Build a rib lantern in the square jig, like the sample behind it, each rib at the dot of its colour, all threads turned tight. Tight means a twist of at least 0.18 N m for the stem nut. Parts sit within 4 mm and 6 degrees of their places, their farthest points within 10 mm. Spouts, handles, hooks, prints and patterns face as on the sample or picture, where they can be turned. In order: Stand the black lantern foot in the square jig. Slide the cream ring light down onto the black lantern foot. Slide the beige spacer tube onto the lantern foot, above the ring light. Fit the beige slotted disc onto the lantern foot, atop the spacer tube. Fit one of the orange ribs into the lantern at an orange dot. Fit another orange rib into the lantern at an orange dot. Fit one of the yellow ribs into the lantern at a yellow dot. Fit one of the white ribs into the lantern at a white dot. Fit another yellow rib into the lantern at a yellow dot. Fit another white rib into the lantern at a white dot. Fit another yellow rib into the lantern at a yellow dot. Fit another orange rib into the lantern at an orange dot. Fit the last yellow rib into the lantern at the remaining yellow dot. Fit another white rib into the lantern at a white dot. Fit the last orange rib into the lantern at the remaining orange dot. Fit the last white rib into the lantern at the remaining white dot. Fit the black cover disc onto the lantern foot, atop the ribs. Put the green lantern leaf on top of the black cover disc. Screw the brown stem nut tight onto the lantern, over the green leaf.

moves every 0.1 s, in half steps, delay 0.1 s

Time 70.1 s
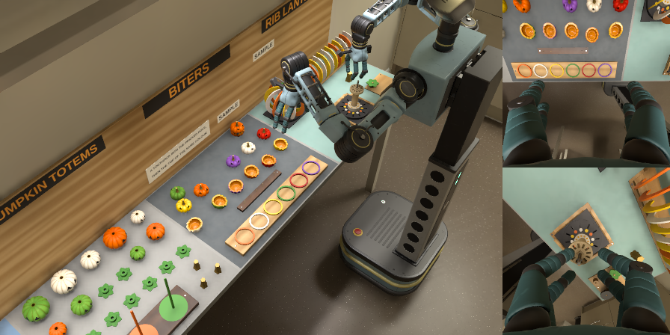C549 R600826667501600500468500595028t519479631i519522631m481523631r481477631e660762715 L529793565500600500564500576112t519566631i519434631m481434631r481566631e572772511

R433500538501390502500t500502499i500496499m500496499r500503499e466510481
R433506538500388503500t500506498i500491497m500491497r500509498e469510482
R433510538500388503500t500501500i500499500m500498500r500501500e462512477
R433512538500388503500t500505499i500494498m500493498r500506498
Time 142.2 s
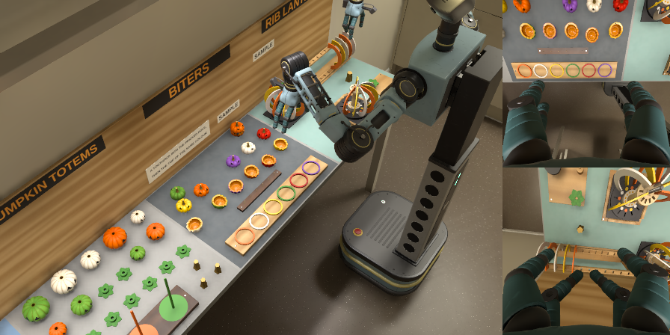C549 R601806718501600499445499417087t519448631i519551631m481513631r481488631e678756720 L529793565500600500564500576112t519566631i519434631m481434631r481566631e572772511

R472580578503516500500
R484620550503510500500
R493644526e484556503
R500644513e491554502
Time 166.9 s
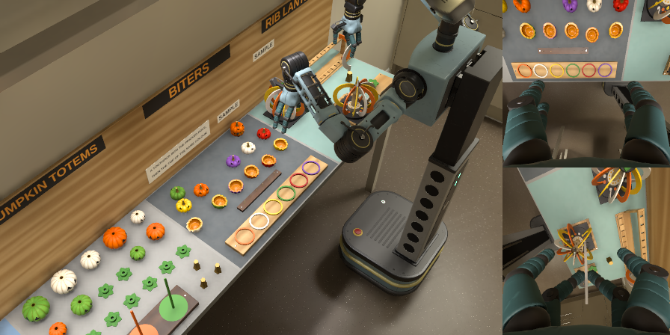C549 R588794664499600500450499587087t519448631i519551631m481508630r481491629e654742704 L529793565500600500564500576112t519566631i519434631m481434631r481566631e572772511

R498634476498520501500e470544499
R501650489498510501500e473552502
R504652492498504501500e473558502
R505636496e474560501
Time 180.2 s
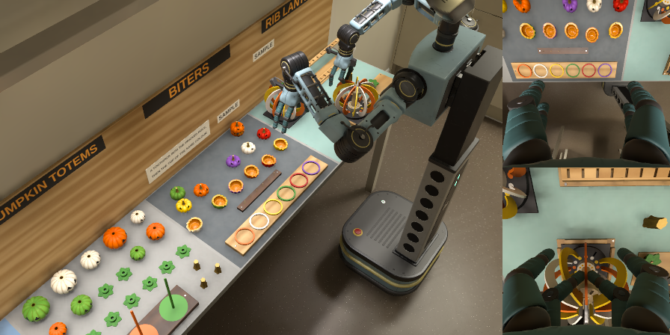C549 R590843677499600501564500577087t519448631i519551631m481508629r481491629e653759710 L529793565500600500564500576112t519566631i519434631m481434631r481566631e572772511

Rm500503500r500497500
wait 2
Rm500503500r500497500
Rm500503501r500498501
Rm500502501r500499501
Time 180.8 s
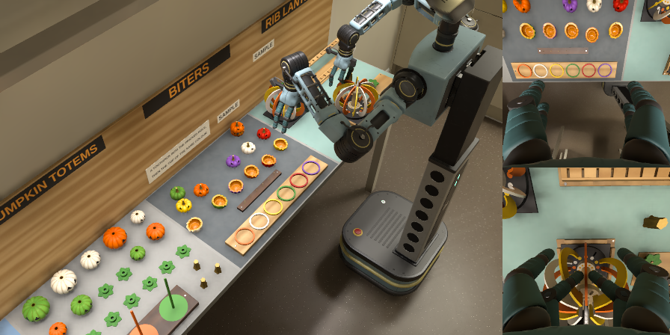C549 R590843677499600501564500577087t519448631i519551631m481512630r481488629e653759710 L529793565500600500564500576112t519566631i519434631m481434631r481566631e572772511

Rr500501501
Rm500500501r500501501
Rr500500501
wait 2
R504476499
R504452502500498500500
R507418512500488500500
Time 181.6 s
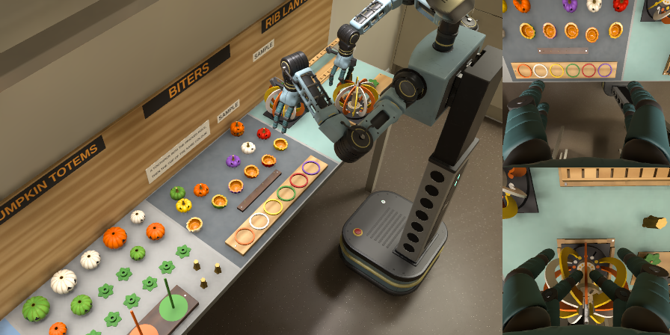C549 R590841677499600501564500577087t519448631i519551631m481512631r481487631e654759710 L529793565500600500564500576112t519566631i519434631m481434631r481566631e572772511

R511398525500472500500e533456509
R518394543500450500500
R522402560500432500500
R526422575499416498500
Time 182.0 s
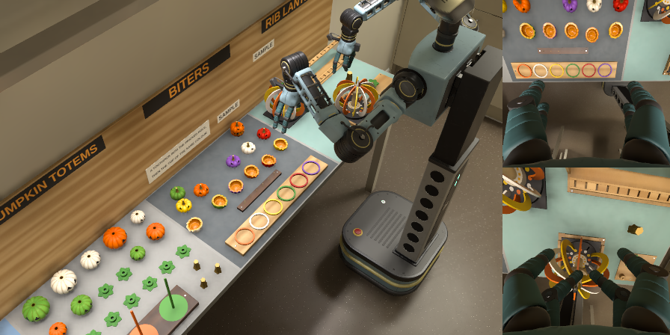C549 R592825681499600501548500587087t519448631i519551631m481512631r481487631e659753712 L529793565500600500564500576112t519566631i519434631m481434631r481566631e572772511

R529438581499408498500
R530454585502402499500e552502522
R530464585502400499500e547504518
R531472586502398499500e544504515
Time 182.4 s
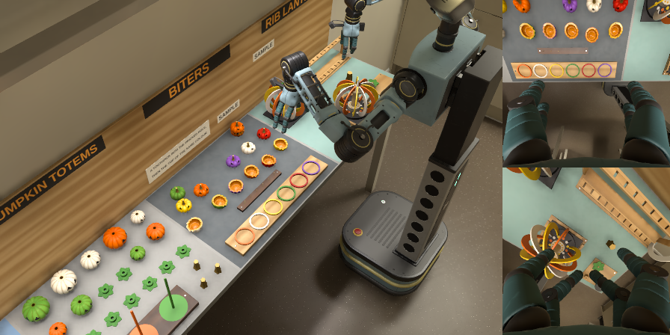C549 R596815695499600500498500600087t519448631i519551631m481512631r481487631e669752716 L529793565500600500564500576112t519566631i519434631m481434631r481566631e572772511

R531478586502398499500
R531484589500398500500
R531488589502398499500
R531492589502398499500
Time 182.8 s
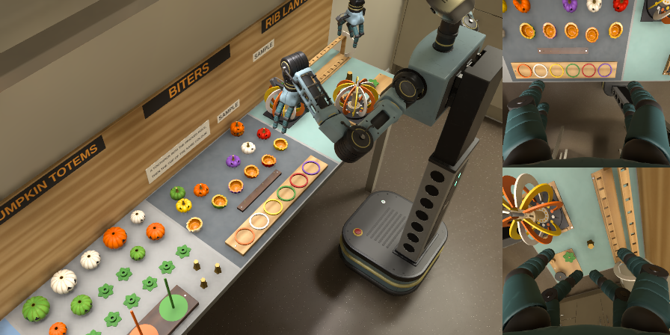C549 R601811709499600499442500582087t519448631i519551631m481512631r481487631e677753719 L529793565500600500564500576112t519566631i519434631m481434631r481566631e572772511

R531494589502398499500e525512508
R531494586502396499500e524510506
R531494586502396499500e519508505
R531496586502396499500e517512504
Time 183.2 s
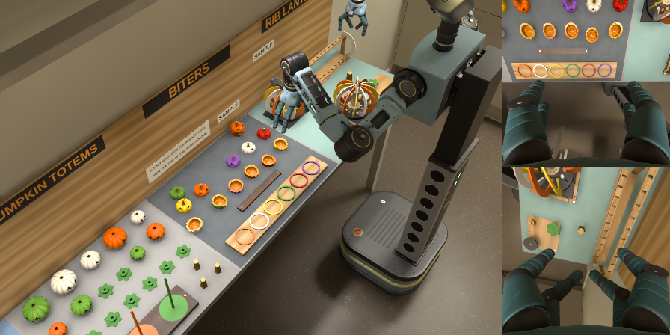C549 R605810724499600499407500535087t519448631i519551631m481512631r481487631e682756721 L529793565500600500564500576112t519566631i519434631m481434631r481566631e572772511

R531498589502398499500e508510504
R529500588500398500500e505512503
R529504588501398502500e505512503
R531514584501400502500e503514503
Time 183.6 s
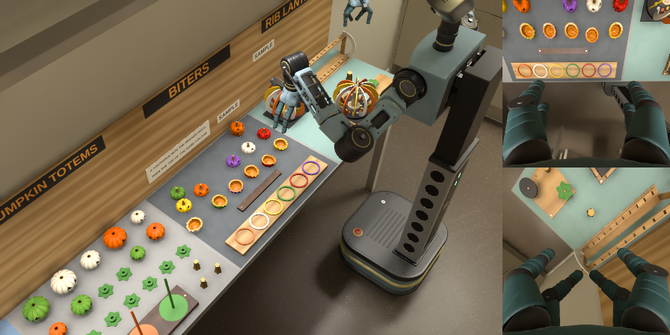C549 R610810739500600499403500477087t519448631i519551631m481512631r481487631e684758721 L529793565500600500564500576112t519566631i519434631m481434631r481566631e572772511

R529528578503406500500
R524560566503422500500
R518590550503440500500
R511618532503462500500
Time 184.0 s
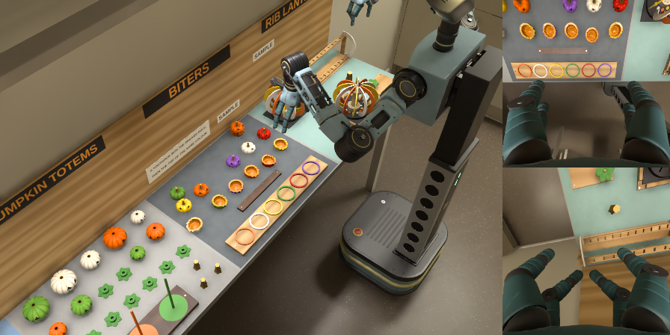C549 R614816752500600499427499432087t519448631i519551631m481512631r481487631e685761722 L529793565500600500564500576112t519566631i519434631m481434631r481566631e572772511

R509628516502478499500
R505614506e487538500
R502590499
R500566497
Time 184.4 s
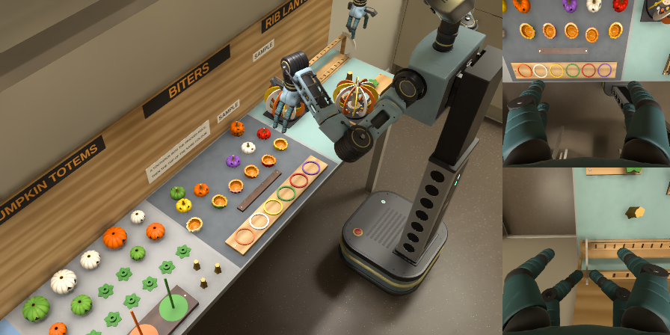C549 R615836756501600499436500423087t519448631i519551631m481512631r481487631e684768723 L529793565500600500564500576112t519566631i519434631m481434631r481566631e572772511

R500550497501500502500
R503532497
hold
hold
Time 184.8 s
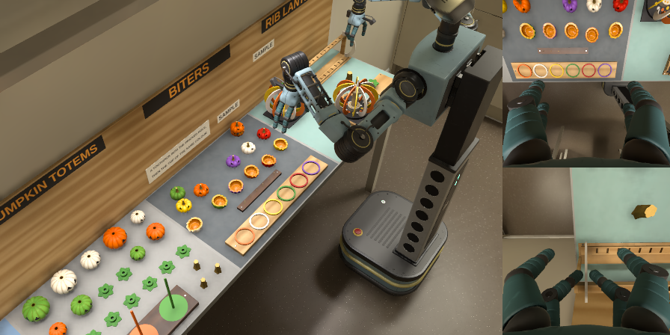C549 R615844755500600500436500423087t519448631i519551631m481512631r481487631e682772723 L529793565500600500564500576112t519566631i519434631m481434631r481566631e572772511

hold
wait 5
R502498499m500494498r500507498
hold
Rm500494498r500506498
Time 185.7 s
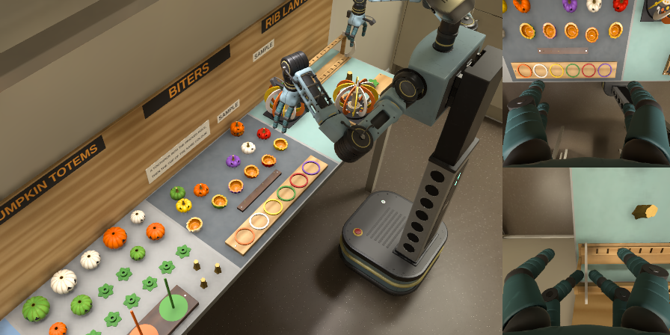C549 R615844755500600500436500423087t519448631i519551631m481510630r481490630e682772723 L529793565500600500564500576112t519566631i519434631m481434631r481566631e572772511

Rm500494497r500506497
Rm500494497r500506497
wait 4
R502484499
R502468499
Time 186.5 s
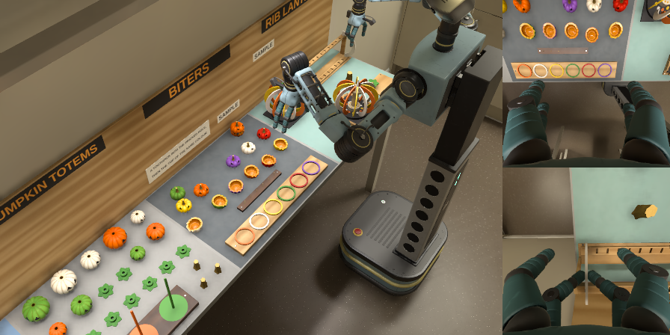C549 R615844755500600500436500423087t519448631i519551631m481508629r481492629e682772723 L529793565500600500564500576112t519566631i519434631m481434631r481566631e572772511

R502442493500494500500
R500426484500484500500
R494412465500464500500
R489412444500442500500e510464499
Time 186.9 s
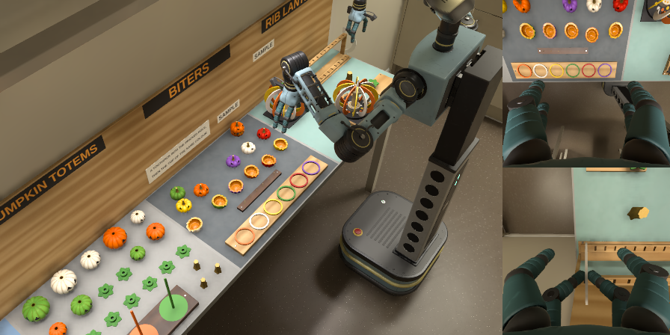C549 R615837754500600500439500421087t519448631i519551631m481508629r481492629e684769723 L529793565500600500564500576112t519566631i519434631m481434631r481566631e572772511

R485422426500424500500e507468499
R483436415499412498500e503470497
R481452409499406498500e497478497
R481464406499404498500
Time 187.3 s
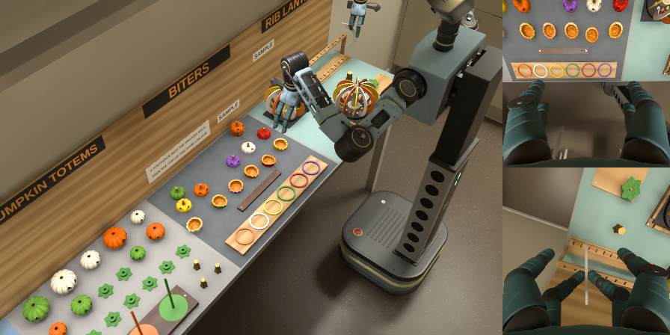C549 R612823744500600501473501404087t519448631i519551631m481508629r481492629e686764723 L529793565500600500564500576112t519566631i519434631m481434631r481566631e572771511

R480474405499404498500
R481478406499402498500
R481482406499402498500
R481486406499402498500e475488495
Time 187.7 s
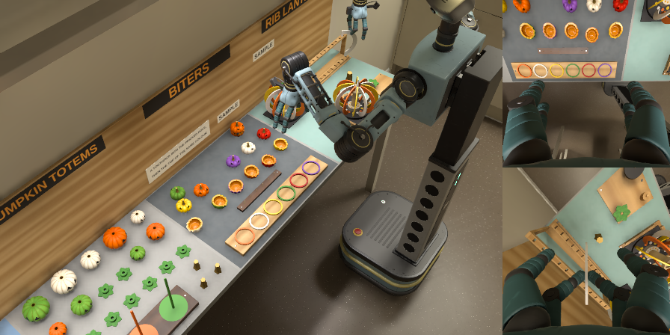C549 R609818728500600501528501404087t519448631i519551631m481508629r481492629e685762722 L529793565500600500564500576112t519566631i519434631m481434631r481566631e572772511

R481490406499402498500
R481490406500402500500
R481490406498402501500
R483492405498404501500
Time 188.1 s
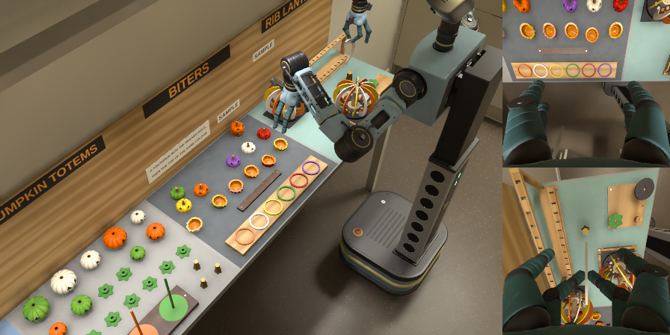C549 R605816712501600502576500435087t519448631i519551631m481508629r481492629e681760721 L529793565500600500564500576112t519566631i519434631m481434631r481566631e572772511

R483494405499402498500e457494489
R481498406500404500500e453494487
R482506410500408500500e452498486
R484522419498416501500e456508488
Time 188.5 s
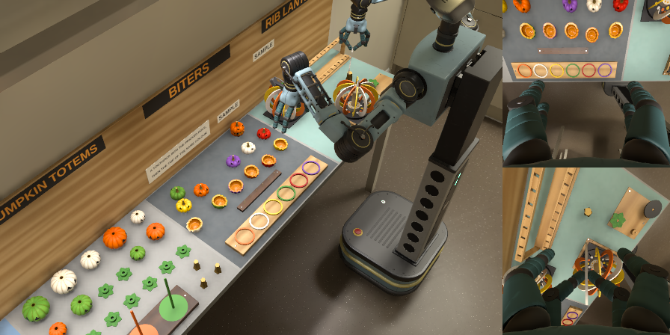C549 R601815697500600502599500486087t519448631i519551631m481508629r481492629e674759720 L529793565500600500564500576112t519566631i519434631m481434631r481566631e572772511

R487552435498432501500e460522489
R491580452498448501500e468534493
R497598471500468500500e476544497
R501598486e482542497
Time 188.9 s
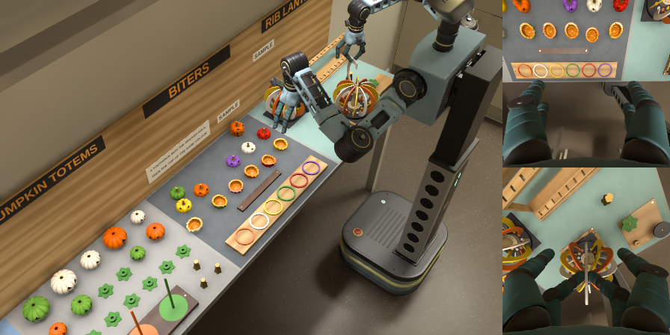C549 R598822684499600502596500529087t519448631i519551631m481508629r481492629e667762718 L529793565500600500564500576112t519566631i519434631m481434631r481566631e572772511

R503580495
R504558499
R503532500
hold
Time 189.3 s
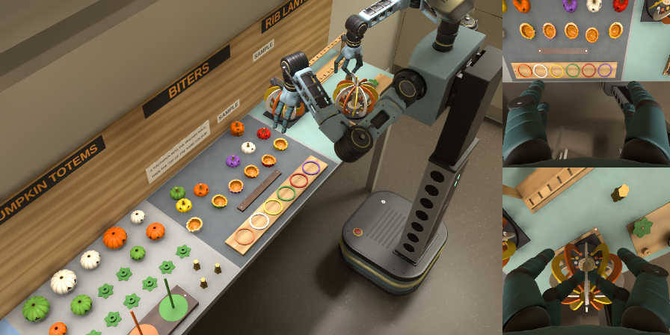C549 R598837683500600502594500535087t519448631i519551631m481508629r481492629e665768718 L529793565500600500564500576112t519566631i519434631m481434631r481566631e572772511

hold
hold
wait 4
R506498500498500501500
R506500500
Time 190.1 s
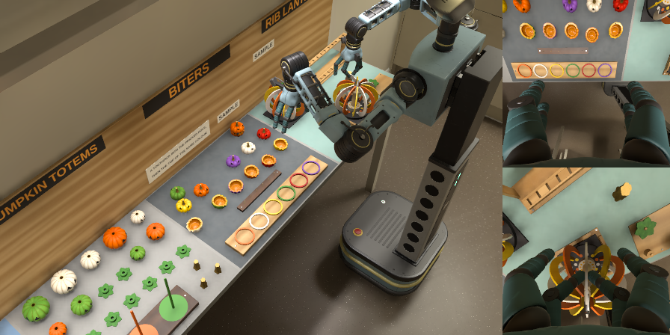C549 R598838683499600502594500535087t519448631i519551631m481508629r481492629e665769718 L529793565500600500564500576112t519566631i519434631m481434631r481566631e572772511

R506506500
R503510500
R503512500
R503512500
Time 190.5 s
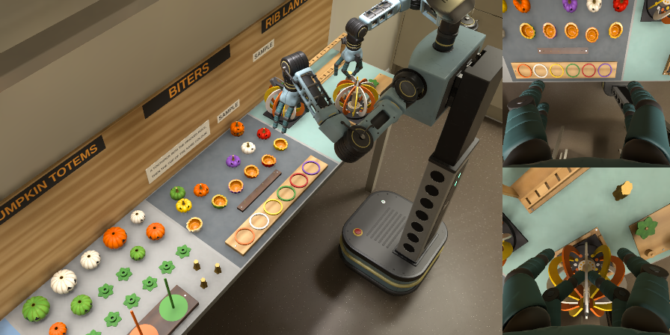C549 R598839683499600501594501535087t519448631i519551631m481508629r481492629e665769718 L529793565500600500564500576112t519566631i519434631m481434631r481566631e572772511

R503512500
R503512500
R503512500
R503510500
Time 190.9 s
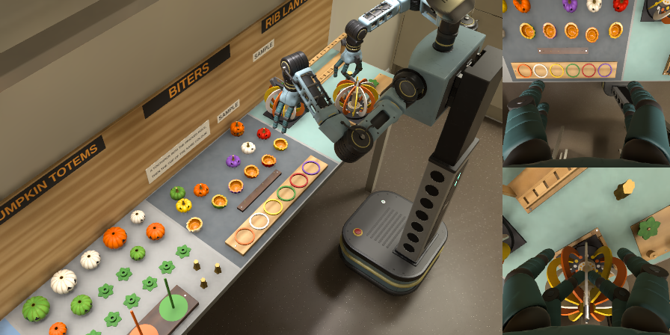C549 R598841683499600501594501535087t519448631i519551631m481508629r481492629e665770718 L529793565500600500564500576112t519566631i519434631m481434631r481566631e572772511

hold
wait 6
Rm500503500r500497500
hold
hold
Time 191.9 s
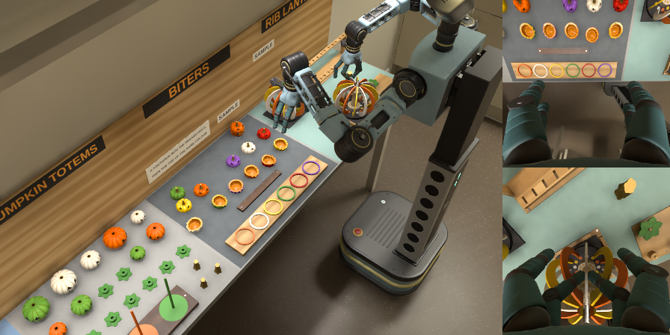C549 R598843683499600501594501535087t519448631i519551631m481509629r481491629e665771718 L529793565500600500564500576112t519566631i519434631m481434631r481566631e572772511

Rm500503500r500497500
R503500500m500502501r500498501
hold
Rm500500501
Rm500500501r500500501
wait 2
R503484500
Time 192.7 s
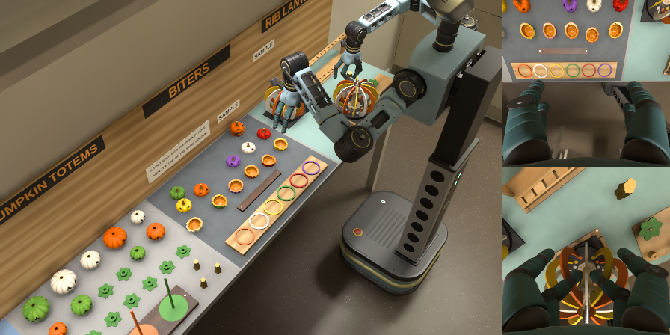C549 R598843683499600501594501535087t519448631i519551631m481513631r481487631e665771718 L529793565500600500564500576112t519566631i519434631m481434631r481566631e572772511

R504470499
R504470499
hold
hold
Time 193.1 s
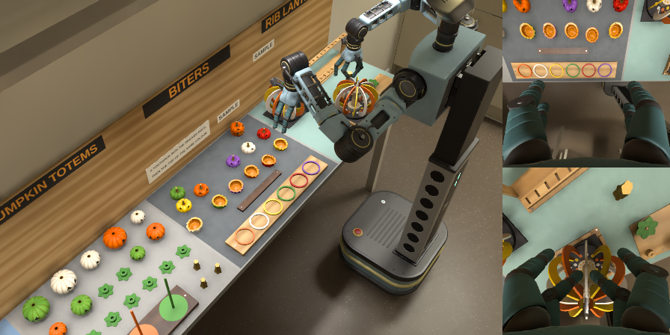C549 R599839683499600501594501535087t519448631i519551631m481513631r481488631e666770718 L529793565500600500564500576112t519566631i519434631m481434631r481566631e572772511

hold
hold
R509474505500502500500t500514501i500487500m500521501r500480501
R523452509500504500500
R556444520500512500500t500511500m500521500r500479500e557470518
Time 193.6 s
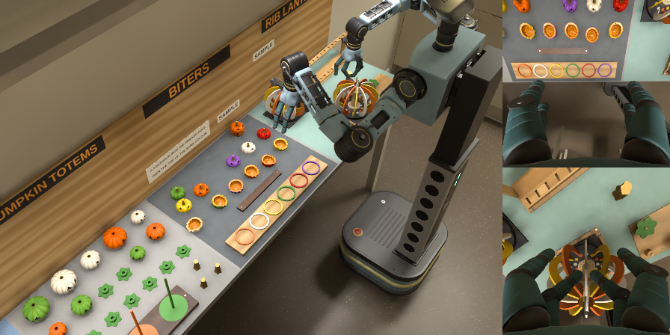C549 R599838683499600501594500535082t519451631i519549631m481516631r481484631e666769718 L529793565500600500564500576112t519566631i519434631m481434631r481566631e572772511

R592456532500520500500m500512499r500487499
R624474545500528500500m500507499
R643488552499532498500
R651500556499534498500
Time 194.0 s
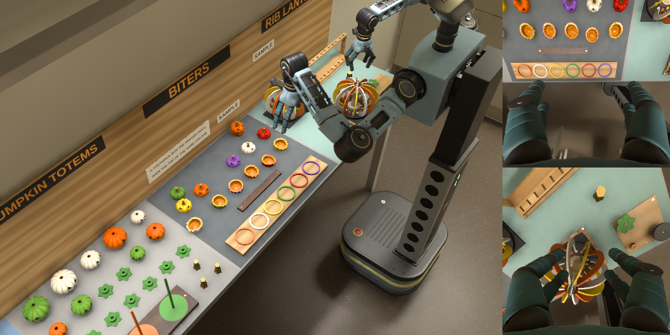C549 R611830687498600501597501526061t519462631i519539631m481537631r481464631e679765722 L528793565500600500564499576112t519566631i519434631m481434631r481566631e572772511

R653506557497534497500
R646516555497534497500
R641528556497534497500
R631548560500532497500
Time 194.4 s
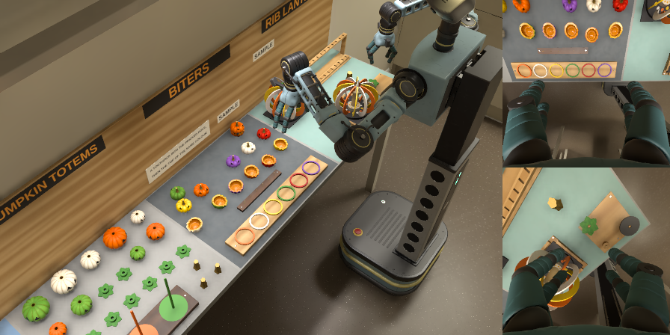C549 R635831697498600500600502506060t519462631i519539631m481538631r481462631e708768721 L529793565500600500564500576112t519566631i519434631m481434631r481566631e572772511

R621572560500530497500
R607598543500524497500
R589614522500518497500
R561608504500512497500
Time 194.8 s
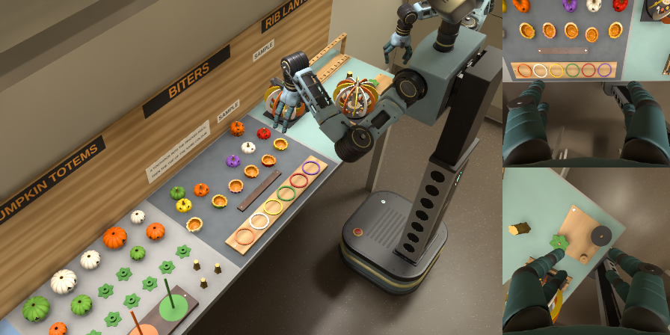C549 R655841706499600500599501489060t519462631i519539631m481538631r481462631e731773711 L529793565500600500564500576112t519566631i519434631m481434631r481566631e572772511

R534588497
R516554497
hold
R504508499
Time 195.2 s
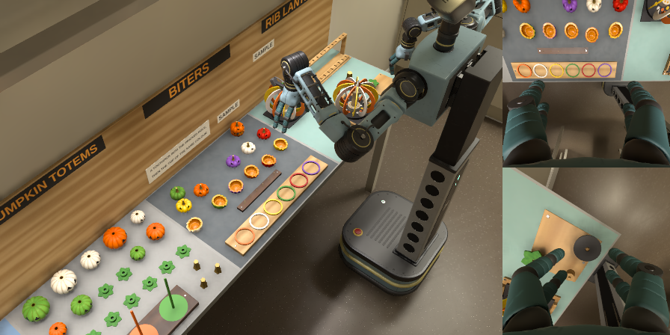C549 R663857707500600499599500484060t519462631i519539631m481538631r481462631e734774708 L529793565500600500564500576112t519566631i519434631m481434631r481566631e572772512

hold
hold
hold
hold
